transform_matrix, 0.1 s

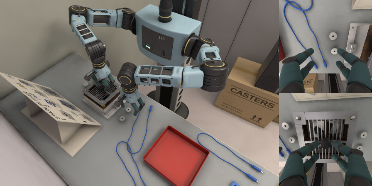R 437 -88 110, 0 0 -100, 0 -100 0, 33, tips 19 -24 131, 19 25 131, -19 26 131, -19 -25 132. L 447 98 87, 0 0 -100, 0 -100 0, 57, tips 19 37 131, 19 -37 131, -19 -37 131, -19 37 131. Base. Camera 789 454 806, -47 -41 -78, -63 78 -3
right matrix: 1.000 0.000 -0.002 0.437 0.000 -1.000 0.002 -0.088 -0.002 -0.002 -1.000 0.110; gripper: 0.033; thumb: 0.019 -0.024 0.131; index: 0.019 0.025 0.131; middle: -0.019 0.026 0.131; ring: -0.019 -0.025 0.132
left matrix: 1.000 0.005 0.004 0.447 0.005 -1.000 0.001 0.098 0.004 -0.001 -1.000 0.087; gripper: 0.057; thumb: 0.019 0.037 0.131; index: 0.019 -0.037 0.131; middle: -0.019 -0.037 0.131; ring: -0.019 0.037 0.131
base: 0.000 0.000 0.000

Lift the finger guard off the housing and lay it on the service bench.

right matrix: 1.000 -0.001 -0.001 0.437 -0.001 -1.000 0.003 -0.089 -0.001 -0.003 -1.000 0.107; gripper: 0.024; thumb: 0.019 -0.019 0.131; index: 0.019 0.020 0.131; middle: -0.019 0.021 0.131; ring: -0.019 -0.019 0.132
left gripper: 0.058; middle: -0.019 -0.036 0.131
